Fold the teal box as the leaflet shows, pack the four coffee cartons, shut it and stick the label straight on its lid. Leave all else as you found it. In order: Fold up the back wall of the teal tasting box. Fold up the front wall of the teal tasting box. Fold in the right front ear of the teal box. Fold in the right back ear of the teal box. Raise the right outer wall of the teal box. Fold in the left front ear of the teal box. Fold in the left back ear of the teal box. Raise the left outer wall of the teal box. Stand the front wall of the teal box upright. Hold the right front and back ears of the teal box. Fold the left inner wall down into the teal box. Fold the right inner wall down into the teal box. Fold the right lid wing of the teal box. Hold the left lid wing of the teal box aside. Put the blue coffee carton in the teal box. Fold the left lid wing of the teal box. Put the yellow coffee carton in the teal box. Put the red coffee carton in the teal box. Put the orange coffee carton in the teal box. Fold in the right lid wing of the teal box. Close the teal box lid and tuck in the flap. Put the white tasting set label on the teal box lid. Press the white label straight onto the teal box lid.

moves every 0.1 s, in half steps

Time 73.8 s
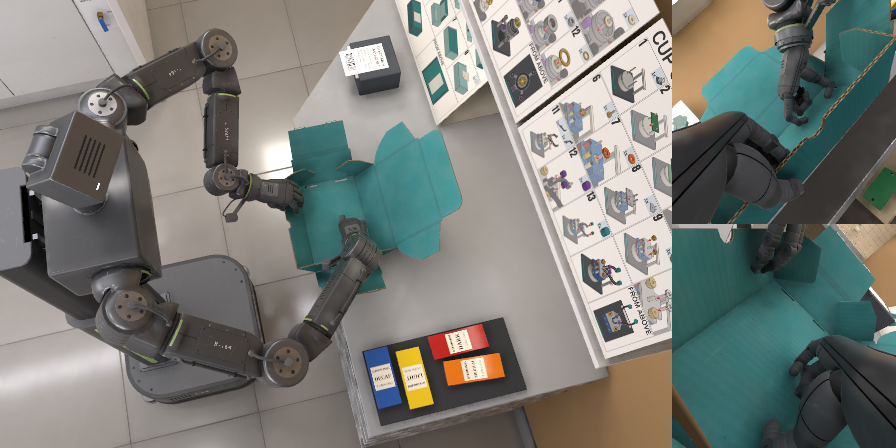C570 R503887381502600499480501598031t513509591i513570591m505537562r492533556l482533550e469832299 L469879399536593498407536504006t513472605i518454606m504452605r490452602l477448592e425825474

Lt500495500i500502499m500505500r500505500l500505500
Lt500494500m500505500r500505500l500506500
Lt501488496i499509497m500502499r500507500l500509500
Lt503476488i498517493m500504496
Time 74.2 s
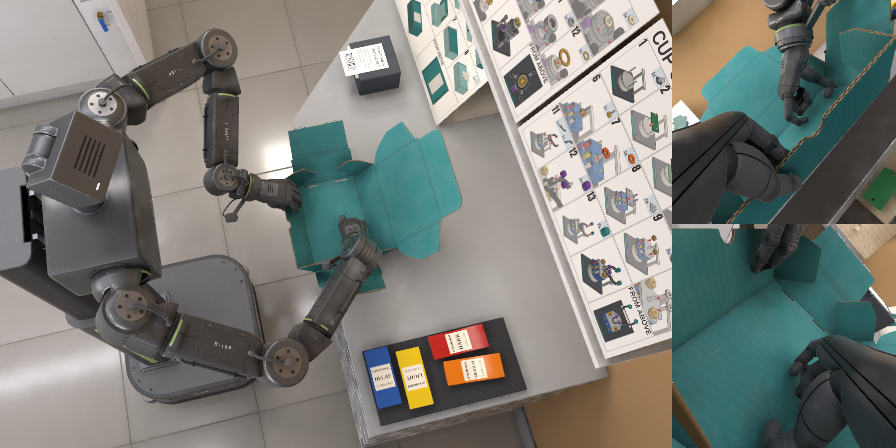C570 R503887381502600499480501598031t513509591i513570591m505537562r492533556l482533550e469832299 L469879399536593498407536504000t513468605i518454606m504456605r489459602l476456592e425825474

Lt505466478i497525488m500508494
Li497525487
L502500499501500502500t504467479i496526486m501508496r501506497l500502500
Rt500499500i499503505 L507498500501500512500t504468480i497527486
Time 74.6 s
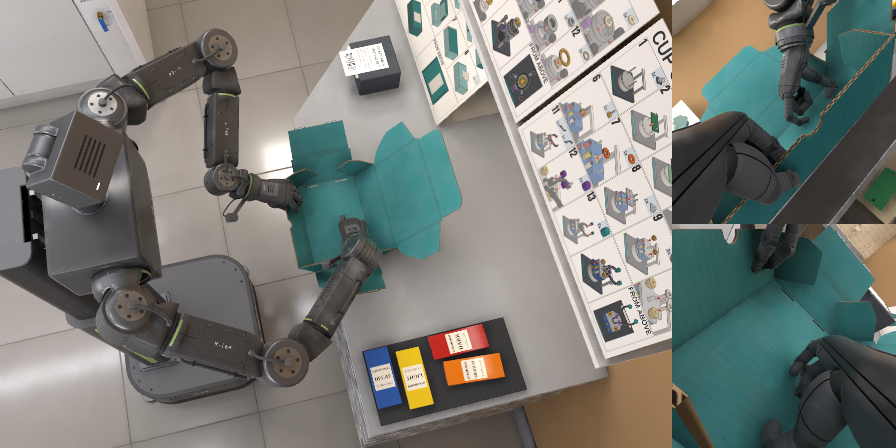C570 R503887381502600499480501598031t513509591i513570591m505537562r492533556l482533550e469832299 L469879400536593498407536504000t514466604i518455606m503457604r489461602l476460592e425825474

L516494501502500526500
L522490503502500536500
Rt501499500 L528488504503500540500
L531488504501500542500
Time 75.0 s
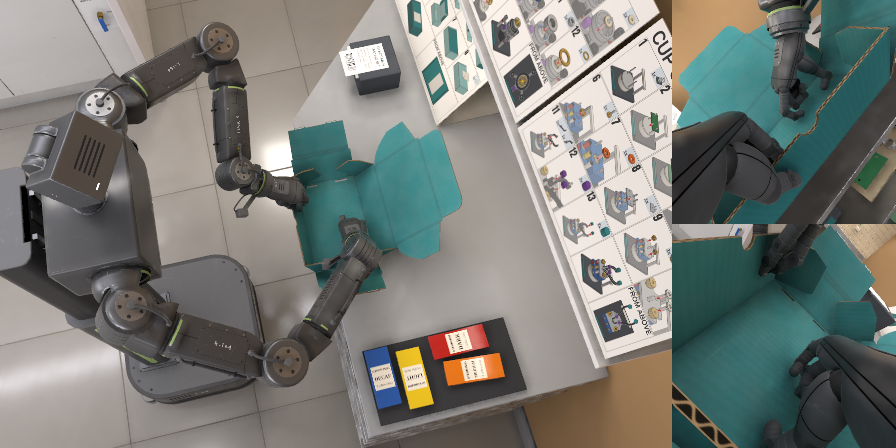C570 R503887381502600499480501598032t512509591i513570591m505537562r492533556l482533550e469832299 L472878400519598499402519504000t514466604i518456606m504458604r489462602l477460592e427820474

R498528494 L531488504500500540500m500506497e524450489
R496504495490500500500 L524490502500500530500e520462490
R495472496487502500500
R490440497489504498500
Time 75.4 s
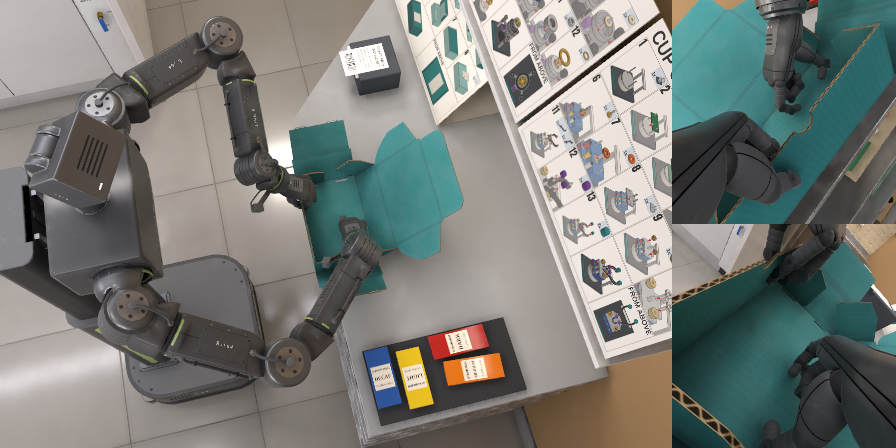C570 R502885381501600495481505598033t513508591i512572595m505537562r492533556l482533550e470831299 L476876401500600499400500504000t514466604i518456606m504458604r489462602l477461592e431814473

R483410498494508495500t500501500 L500494500
R474394492500512490500i500498497e506448461 Lt503467479
R469388488506516485500i501497496e500446450
R466392485510516483500i501497496
